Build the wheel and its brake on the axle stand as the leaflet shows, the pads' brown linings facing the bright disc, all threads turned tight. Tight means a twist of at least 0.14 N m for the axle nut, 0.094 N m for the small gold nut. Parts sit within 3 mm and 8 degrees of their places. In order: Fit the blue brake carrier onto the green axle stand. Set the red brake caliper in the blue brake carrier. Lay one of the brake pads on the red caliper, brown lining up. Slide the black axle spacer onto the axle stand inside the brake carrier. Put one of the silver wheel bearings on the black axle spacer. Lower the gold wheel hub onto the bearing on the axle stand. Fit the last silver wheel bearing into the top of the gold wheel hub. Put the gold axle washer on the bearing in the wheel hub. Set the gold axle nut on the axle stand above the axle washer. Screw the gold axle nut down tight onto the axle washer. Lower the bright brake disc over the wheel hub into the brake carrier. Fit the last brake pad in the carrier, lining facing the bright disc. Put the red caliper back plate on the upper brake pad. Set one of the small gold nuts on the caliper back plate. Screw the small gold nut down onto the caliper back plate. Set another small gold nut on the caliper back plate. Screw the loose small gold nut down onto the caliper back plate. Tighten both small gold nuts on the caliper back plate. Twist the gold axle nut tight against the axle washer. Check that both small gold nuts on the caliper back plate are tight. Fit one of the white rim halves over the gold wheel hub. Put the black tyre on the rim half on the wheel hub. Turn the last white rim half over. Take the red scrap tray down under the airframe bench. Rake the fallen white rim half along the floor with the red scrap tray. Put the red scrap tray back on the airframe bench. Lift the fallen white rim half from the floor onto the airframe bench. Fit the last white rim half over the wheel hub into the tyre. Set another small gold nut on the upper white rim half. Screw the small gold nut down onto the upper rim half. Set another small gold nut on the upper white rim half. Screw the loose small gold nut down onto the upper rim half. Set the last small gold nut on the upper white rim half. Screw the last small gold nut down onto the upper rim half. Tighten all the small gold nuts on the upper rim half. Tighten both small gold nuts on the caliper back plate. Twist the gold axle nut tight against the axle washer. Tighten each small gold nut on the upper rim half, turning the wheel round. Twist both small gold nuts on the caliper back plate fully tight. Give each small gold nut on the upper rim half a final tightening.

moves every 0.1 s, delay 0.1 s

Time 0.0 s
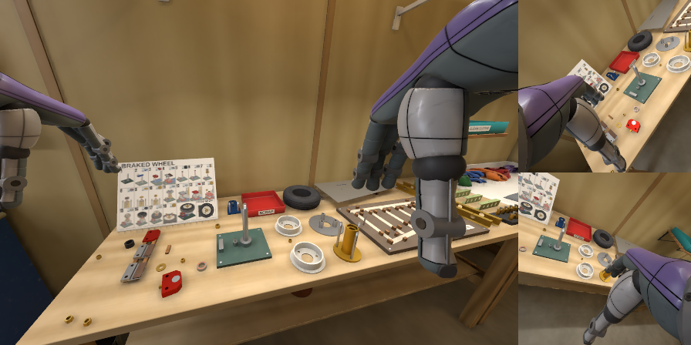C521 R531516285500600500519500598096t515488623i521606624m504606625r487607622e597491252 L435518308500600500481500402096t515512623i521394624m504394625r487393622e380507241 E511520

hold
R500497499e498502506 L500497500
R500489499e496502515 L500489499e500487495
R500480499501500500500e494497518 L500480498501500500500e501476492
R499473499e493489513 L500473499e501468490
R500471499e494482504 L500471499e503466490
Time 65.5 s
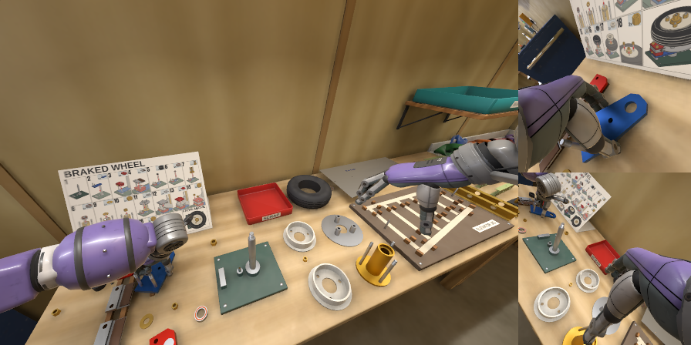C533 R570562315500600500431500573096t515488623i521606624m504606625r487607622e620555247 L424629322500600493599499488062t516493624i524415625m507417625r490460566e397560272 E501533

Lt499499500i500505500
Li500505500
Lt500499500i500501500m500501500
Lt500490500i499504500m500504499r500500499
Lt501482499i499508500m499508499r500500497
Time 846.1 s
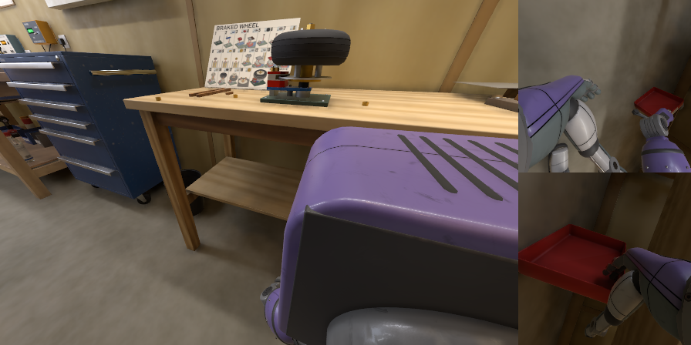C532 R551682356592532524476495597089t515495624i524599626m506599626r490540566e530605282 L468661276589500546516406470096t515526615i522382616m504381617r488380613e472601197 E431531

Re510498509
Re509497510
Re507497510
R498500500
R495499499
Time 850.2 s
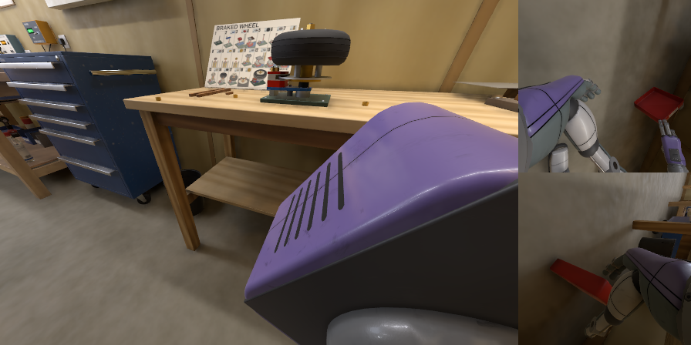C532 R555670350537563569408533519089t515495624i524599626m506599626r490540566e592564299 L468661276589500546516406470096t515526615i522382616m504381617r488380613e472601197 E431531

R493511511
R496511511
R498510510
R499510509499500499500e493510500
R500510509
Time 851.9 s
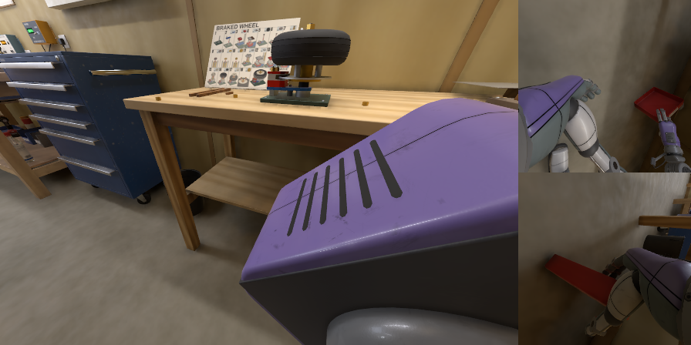C532 R552680360537563568408534519083t515498625i524596626m506596626r490540566e583575301 L468661276589500546516406470096t515526615i522382616m504381617r488380613e472601197 E431531

Rt500504500i500496500m500495500
Rt500505500m500495500
Ri500496500m500495500
Rt500504500i500496500m500495500
Rt500504500m500495500
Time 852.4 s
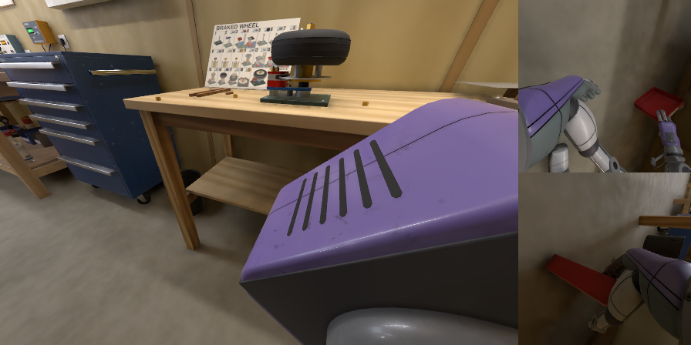C532 R552680360537563568408534519070t515504624i524590626m506589626r490540566e583575301 L468661276589500546516406470096t515526615i522382616m504381617r488380613e472601197 E431531

Rt500504500i500496500m500495500
Rt500504500i500496500m500495500
Rt500504500i500496500m500495500
Rt500504500i500496500m500495500
Rt500504500i500496500m500495500
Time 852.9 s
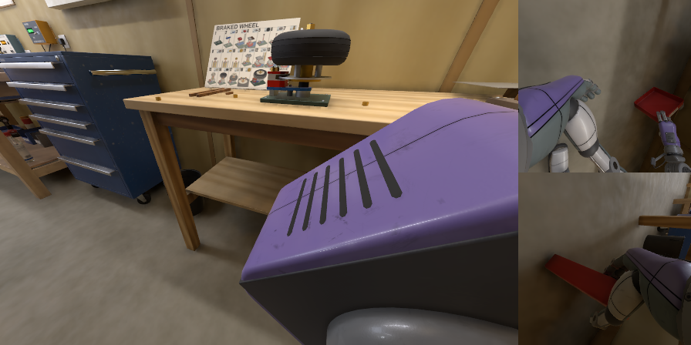C532 R552680360537563568408534519057t515510624i524584626m506581626r490540566e583575301 L468661276589500546516406470096t515526615i522382616m504381617r488380613e472601197 E431531

Rt500504500i500496500m500495500
Rt500504500i500495500m500495500
Rt500504500i500495500m500495500
Rt500504500i500495500m501495500
Rt500504500i500494500m501495500
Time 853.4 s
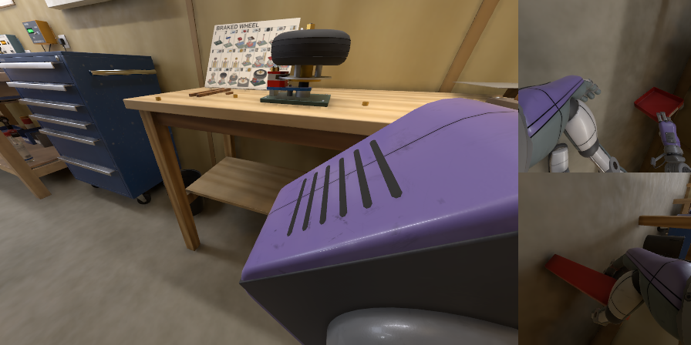C532 R552680360537563568408534519043t515516624i523577626m506573626r490540566e583575301 L468661276589500546516406470096t515526615i522382616m504381617r488380613e472601197 E431531

Rt500504500i500494500m500494500
Rt500504500i500494500m500494500
Rt500505500i500494500m500494500
Rt500505500i500494500m500494500
Rt500505500i500494500m500494500
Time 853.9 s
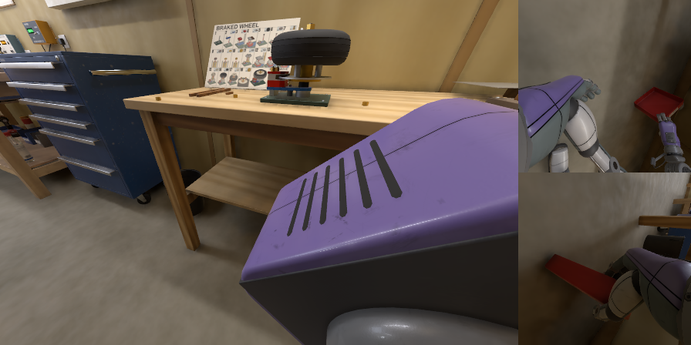C532 R552680360537563568408534519028t515523625i523567626m507564626r490540566e583575301 L468661276589500546516406470096t515526615i522382616m504381617r488380613e472601197 E431531

Rt500505500i500494500m500494500
Rt500499500i500494500m500494500
Ri500498500m500494500
Ri500499499m500494499
Rt500511498i499495498m500497498
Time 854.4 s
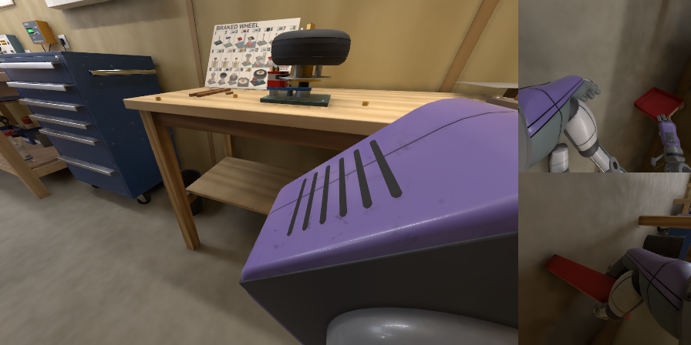C532 R552680360537563568408534519019t515523625i524561626m506554626r490540566e583575301 L468661276589500546516406470096t515526615i522382616m504381617r488380613e472601197 E431531

Rt502526493i498488496m499492495r500500498
Rt504536486i497481493m498487492r500500497
R501500500500500500500t504533485i497480491m499487492r500500497
Ri497483493m498487491r500500497
R503501500i498487494m497486491r500500497
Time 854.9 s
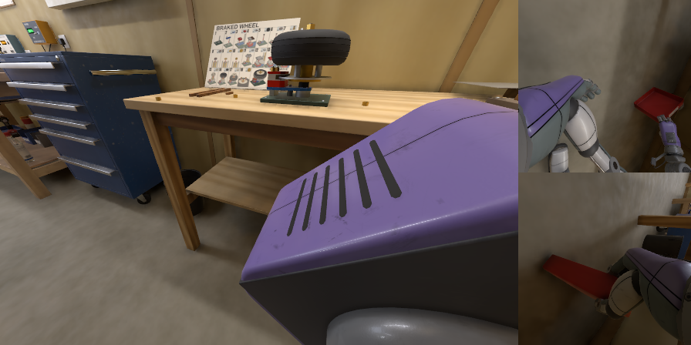C532 R552680361537563568408533519004t516533622i523553623m506550623r490540563e583575301 L468661276589500546516406470096t515526615i522382616m504381617r488380613e472601197 E431531

R503501501i498488496m499485491r500500497
R503500500t503524491i500493498m500488493r500501497
R504501500r500501497
Rt502527489i499489496m500487492
R502500501t503531487i498487495m501485491r500501498
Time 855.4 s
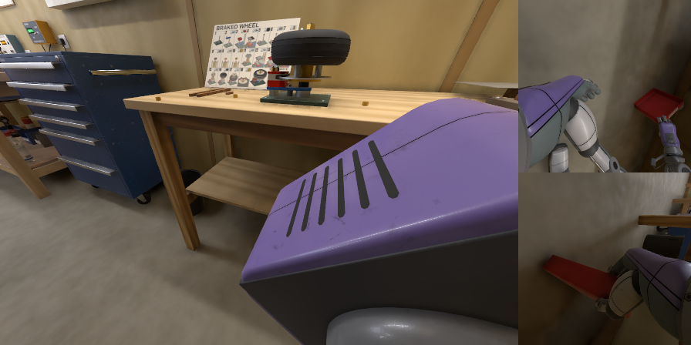C532 R554680361537563568408533519005t515532622i522554623m503551623r490541558e584575300 L468661276589500546516406470096t515526615i522382616m504381617r488380613e472601197 E431531

R503500501
Rt501530487i499488495r500501499
R503501500i500490496
hold
R503501500
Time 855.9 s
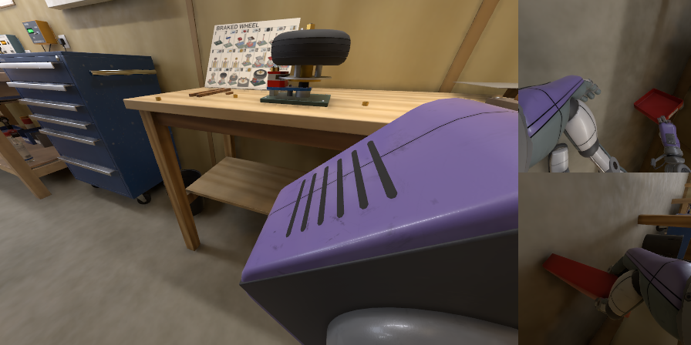C532 R554680361537563569408533519003t517533622i522551622m506551623r490543556e584575300 L468661276589500546516406470096t515526615i522382616m504381617r488380613e472601197 E431531

Rt500530487i499492497
hold
hold
hold
hold
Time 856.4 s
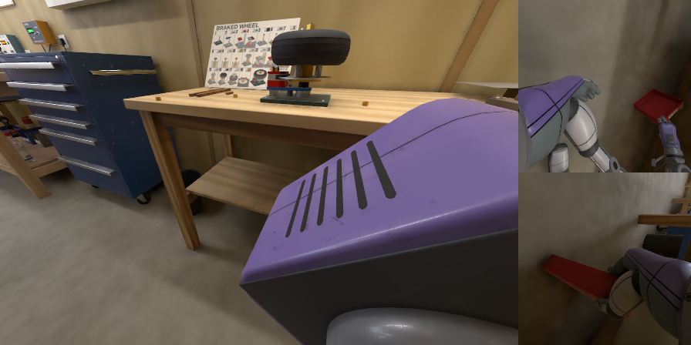C532 R555680361537563568408533519002t515533622i522551622m506550622r490543556e584575300 L468661276589500546516406470096t515526615i522382616m504381617r488380613e472601197 E431531

hold
hold
hold
hold
Ri499494498m498485491
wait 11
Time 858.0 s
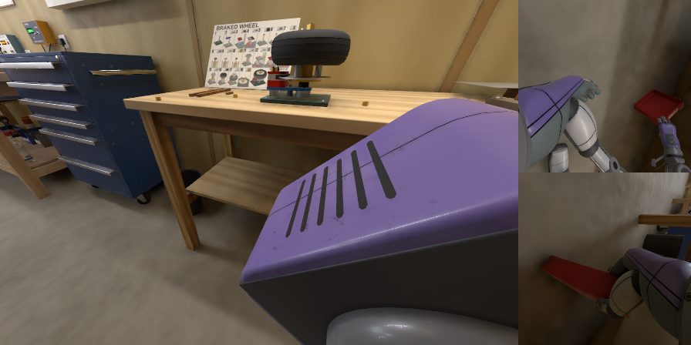C532 R555680361537563568408533519002t514533622i522551623m506550622r490543556e584575300 L468661276589500546516406470096t515526615i522382616m504381617r488380613e472601197 E431531

R500496500501500500500
R500492500502501500500
R499489501503502501500t502527488i500495498
R498489502504503503500t502521492i500498499m499488493r500501499
R499491502504505505500t503525490i500496499m498486492
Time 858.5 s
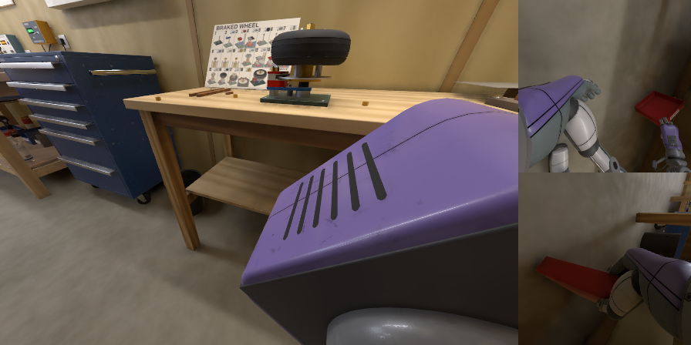C532 R555677361537562569408532522003t513533622i523552623m506550622r490543556e585573300 L468661276589500546516406470096t515526615i522382616m504381617r488380613e472601197 E431531

R500494502504507508500t504529488i499493498m499485491
R499497502504509509500t504530487i498491497m499484490
R499498503505509510500r500500501
R500499502505509510500
R501499502504509509500
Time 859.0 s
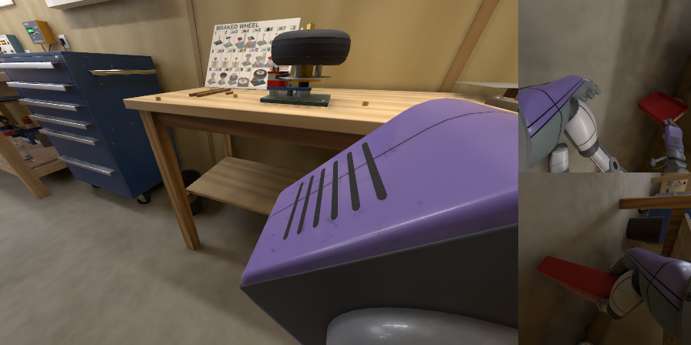C532 R555675362538563568408516536003t513533622i522552623m506550622r490544556e586575294 L468661276589500546516406470096t515526615i522382616m504381617r488380613e472601197 E431531

R500499502504509509500
R499498503504509510500
R500499502504509510500
R500499503504509509500
R500499502504509509500
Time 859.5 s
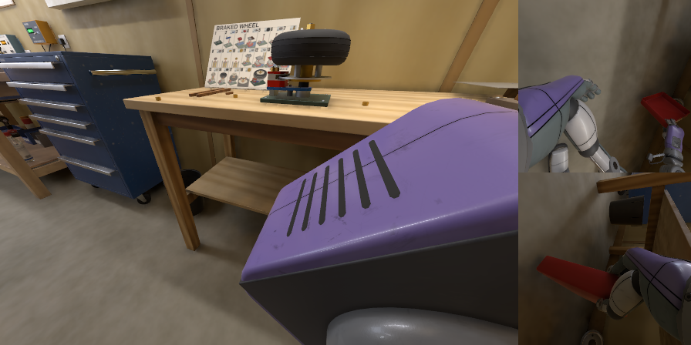C532 R555675363538565566414498551003t513533622i522552623m506550622r490544556e584580289 L468661276589500546516406470096t515526615i522382616m504381617r488380613e472601197 E431531

R501499502505509509500
R501499502505509510500
R500499501504509510500
R501499501504509510500
R501499501505509509500
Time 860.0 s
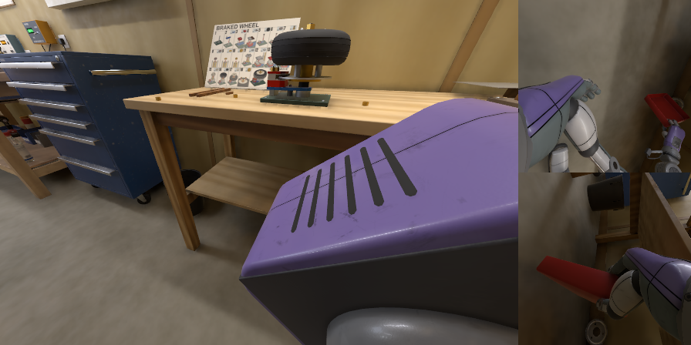C532 R555674364537567564426480564003t513533622i522552623m506550622r490544556e582583286 L468661276589500546516406470096t515526615i522382616m504381617r488380613e472601197 E431531

R502499502505508509500
R503499502505508509500
R502500501505509509500
R502500500505509509500
R503499500505509509500
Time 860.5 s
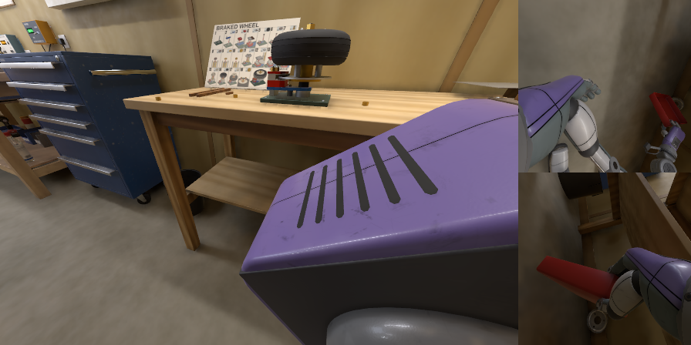C532 R556675365536568564442463572003t513533622i522552623m506550622r490544556e578587283 L468661276589500546516406470096t515526615i522382616m504381617r488380613e472601197 E431531

R503499500505509509500
R503500500505509509500
R504500500506508509500
R505500500506508509500t505530487m499484489
R505500499506509510500
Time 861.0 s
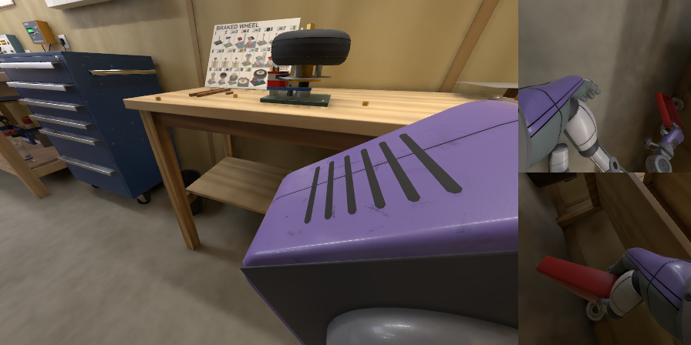C532 R558675365534569564460448576003t513533622i522552623m506549622r490544556e574591281 L468661276589500546516406470096t515526615i522382616m504381617r488380613e472601197 E431531

R504499500506508509500
R504500499506508509500
R504500499506508509500
R505500498506508509500
R505499499507508509500
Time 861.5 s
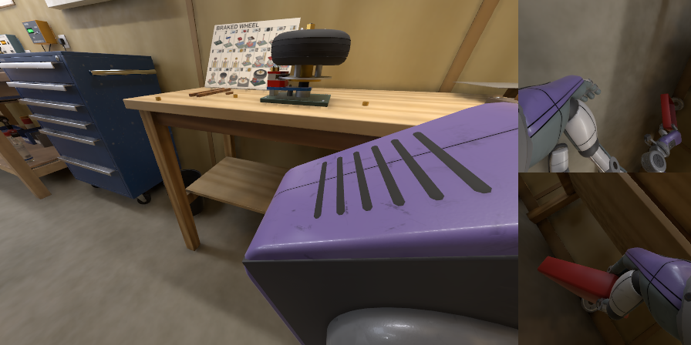C532 R560675365532568566482436575003t514533622i522552623m506549622r490544556e569594280 L468661276589500546516406470096t515526615i522382616m504381617r488380613e472601197 E431531

R505500498507508509500
R505500498507508509500
R506500498506508509500
R505500499507508509500
R506500498507508509500
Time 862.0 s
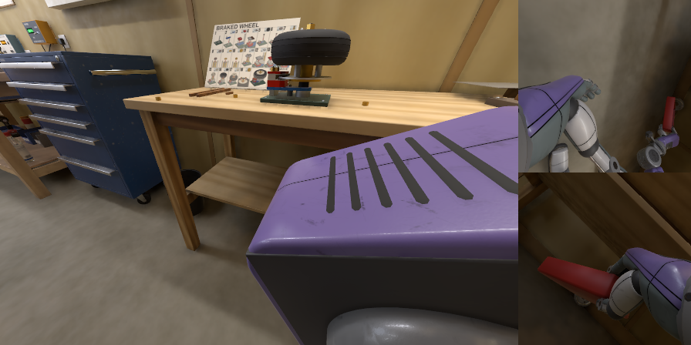C532 R563675364530566569504427568003t514533622i522552623m505549622r490544556e563597279 L468661276589500546516406470096t515526615i522382616m504381617r488380613e472601197 E431531

R505500498507507509500
R506500497507507509500
R505500497507507509500
R505500497507507508500
R503500499505504505500
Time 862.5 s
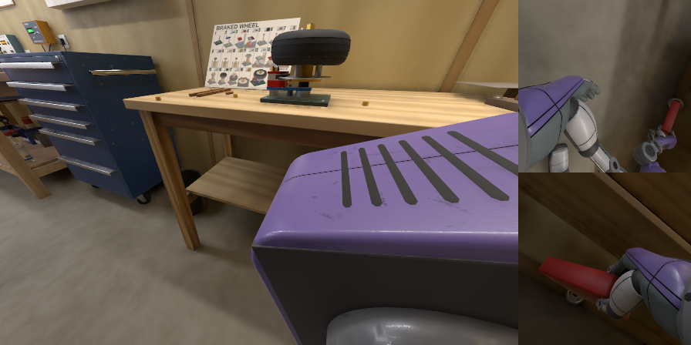C532 R566675363528562573525422557003t514533622i522552623m505549621r490544556e557600280 L468661276589500546516406470096t515526615i522382616m504381617r488380613e472601197 E431531

R501499500
hold
hold
hold
Re498501496
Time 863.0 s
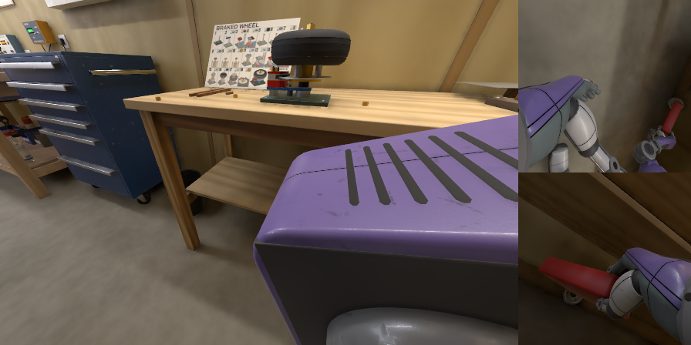C532 R566675363528561574529421554003t514533622i522552623m505549621r490544556e555601281 L468661276589500546516406470096t515526615i522382616m504381617r488380613e472601197 E431531

Re494503493
Re491504490
Re490503490
Re489504490
Re489503492
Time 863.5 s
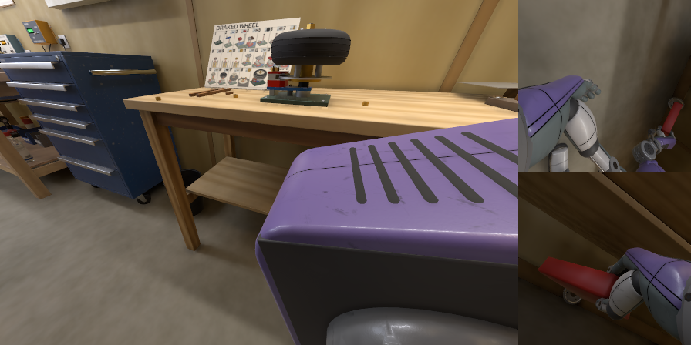C532 R566675363528561574529421555003t514533622i522552623m505549621r490544556e552602278 L468661276589500546516406470096t515526615i522382616m504381617r488380613e472601197 E431531

Re487503493
Re487503494
Re487503495
hold
hold
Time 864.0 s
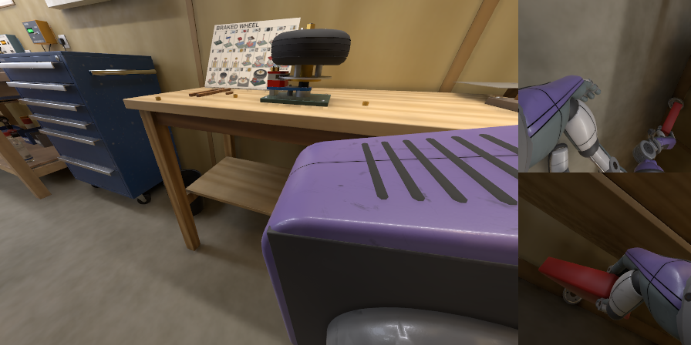C532 R566675363528561574529421554003t514533622i522552623m505549621r490544556e546604274 L468661276589500546516406470096t515526615i522382616m504381617r488380613e472601197 E431531

hold
Ri500493497
B500498500
B500494500
Ri499494498 B500487500
B500481500
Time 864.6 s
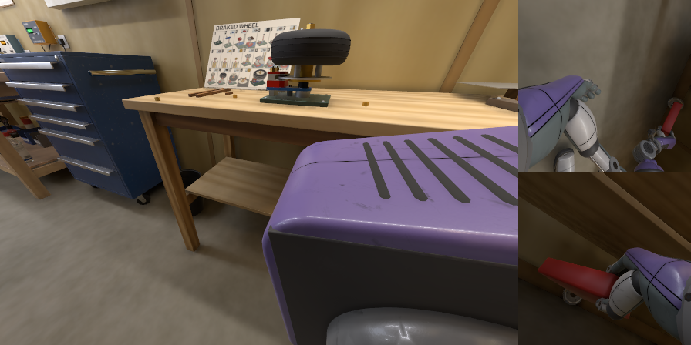C532 R566675363528561574529421554002t514533622i523552623m506549621r490544556e545604273 L468661276589500546516406470096t515526615i522382616m504381617r488380613e472601196 E431531

B499476500
B499472500
B499469500
B500466499
B500464499
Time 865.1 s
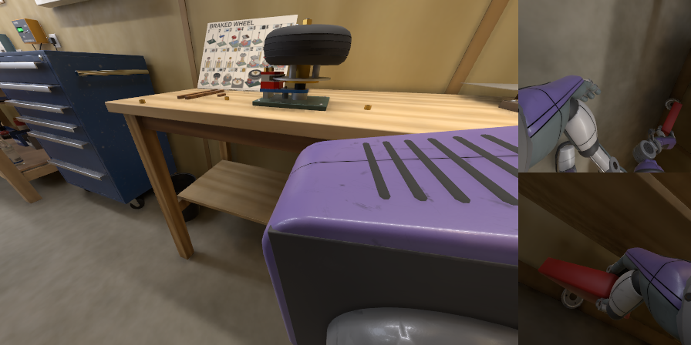C532 R566675363528561574529421554003t514533622i523552623m506549621r490544556e545604272 L468661276589500546516406470096t515526615i522382616m504381617r488380613e471601195 E431531

B499463500
B499462500
B499463500
B500464500
B500466500
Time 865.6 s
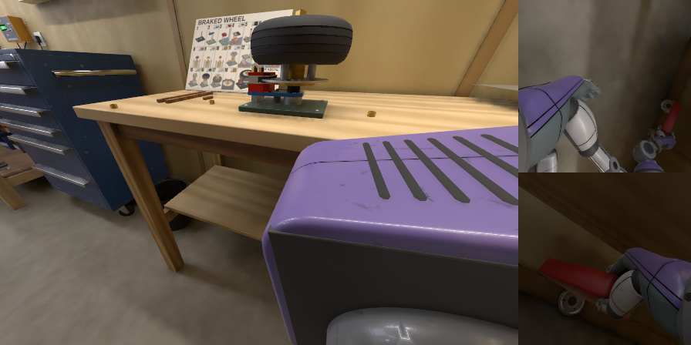C532 R567675363528561574529421554003t514533622i523552623m506549621r490544556e545604272 L468661276589500546516406470096t515526615i522382616m504381617r488380613e471601195 E431531

B499471499
B499475499
B499479500
B500484500
B500490500
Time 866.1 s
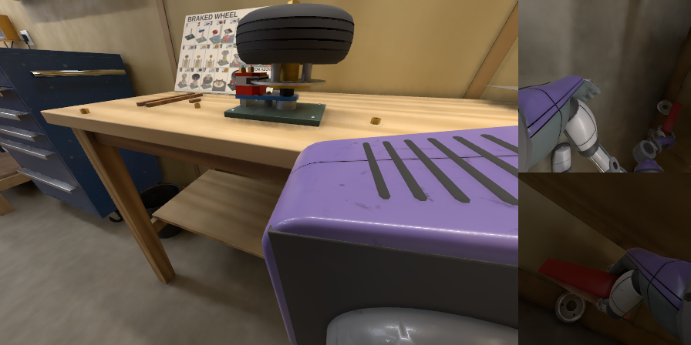C532 R566675363528561574529421554003t514533622i523552623m506549621r490544556e545604273 L468661276589500546516406470096t515526615i522382616m504381617r488380613e472601196 E431531

B500495500
hold
hold
R501498504502500498500
R501497507503500497500
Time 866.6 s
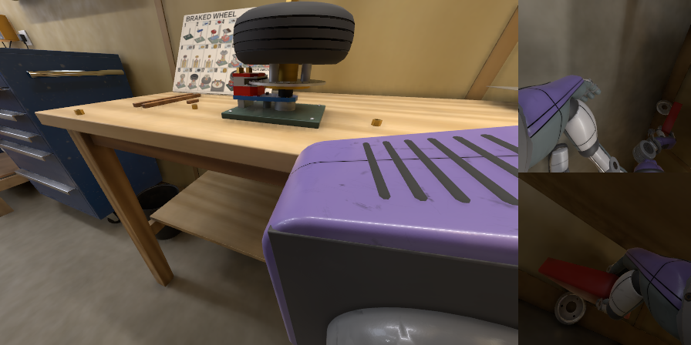C532 R566675363528561574528421554003t514533622i523552623m506549621r490544556e545604274 L468661276589500546516406470096t515526615i522382616m504381617r488380613e472601197 E431531

R502496509502501497500
R502497508
R503497507
R502498506
R502498504
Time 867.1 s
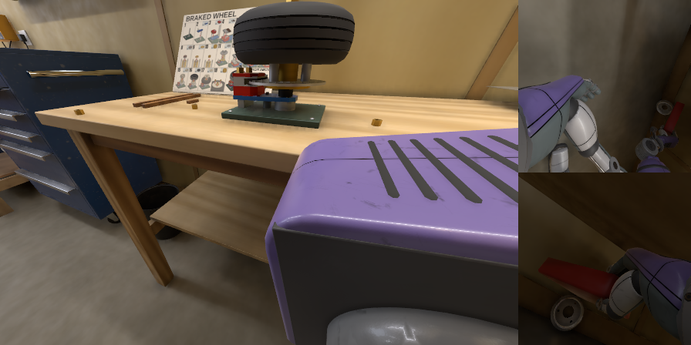C532 R568674367531559575527419553003t514533622i523552623m506549621r490544556e545604279 L468661276589500546516406470096t515526615i522382616m504381617r488380613e472601197 E431531

hold
hold
hold
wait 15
Re497501499
R499498501t505531486m499484489
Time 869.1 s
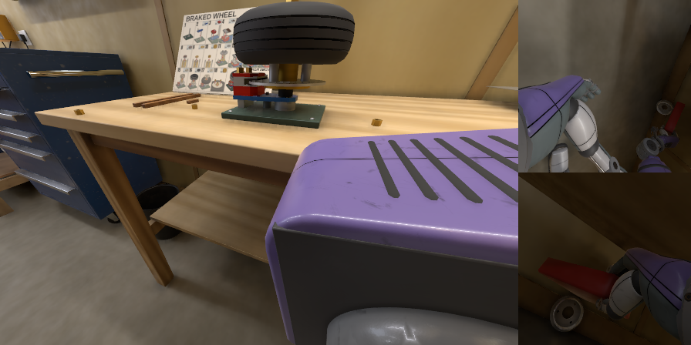C532 R568674368531559575527419553003t514533622i523552623m506549621r490544556e545604280 L468661276589500546516406470096t515526615i522382616m504381617r488380613e472601197 E431531

R498497501502499500500e492501499
R497495502503499500500e489502500
R497497500e487502500
R497499498502500499500e487501500
R498502494501500499500e487501500
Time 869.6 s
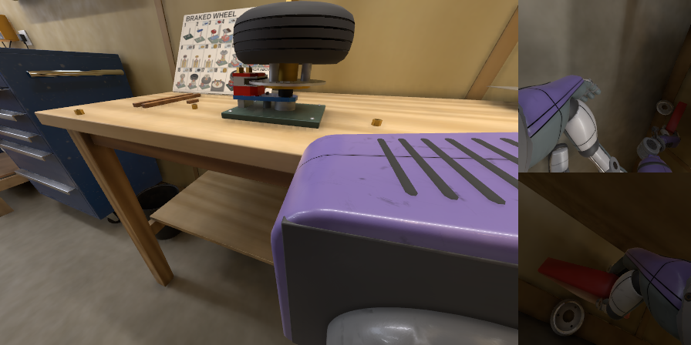C532 R567672369530557576526418551003t514533622i523552623m506549621r490544556e541604279 L468661276589500546516406470096t515526615i522382616m504381617r488380613e472601197 E431531

R498503494500500499500e489500499
R499502496e493499499
R499501498500500500500e497499499
hold
hold
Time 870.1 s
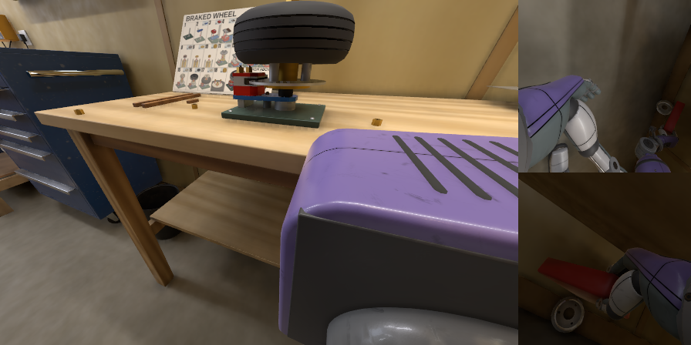C532 R566674366531558576526418552003t514533622i523552623m506549621r490544556e536605279 L468661276589500546516406470096t515526615i522382616m504381617r488380613e472601197 E431531

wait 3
R501499500
hold
hold
R500499500
hold
hold
R501499503500500500500
R502499506
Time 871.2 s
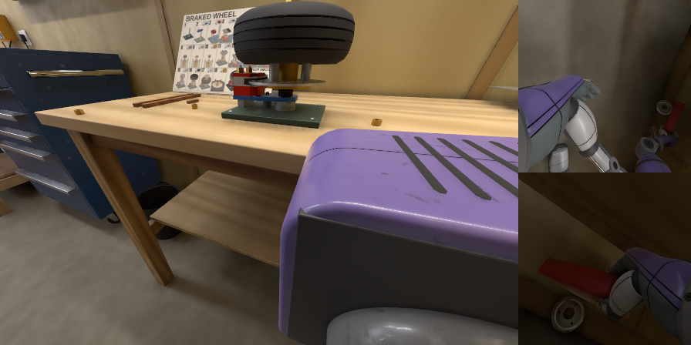C532 R567674366530558576526418552003t514533622i523552623m506549621r490544556e536605279 L468661276589500546516406470096t515526615i522382616m504381617r488380613e472601197 E431531

R503498508499500500500
R502498507
R503498507
R503499508500500500500
R503500507499500501500
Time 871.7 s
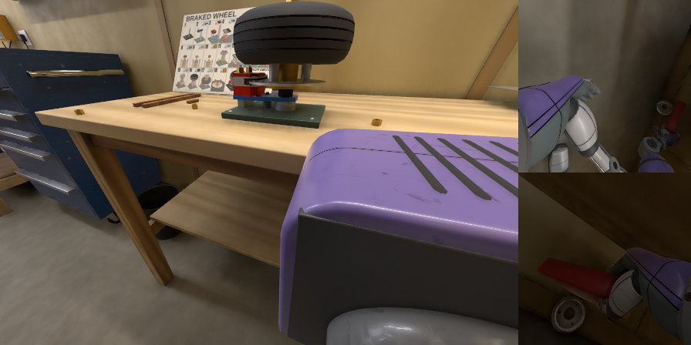C532 R568673370530559575526420553003t514533622i523552623m506549621r490544556e537605281 L468661276589500546516406470096t515526615i522382616m504381617r488380613e472601197 E431531

R502501505498500501500
R502501504498500501500
R501502503498500501500
R501503502497500501500
R501502502
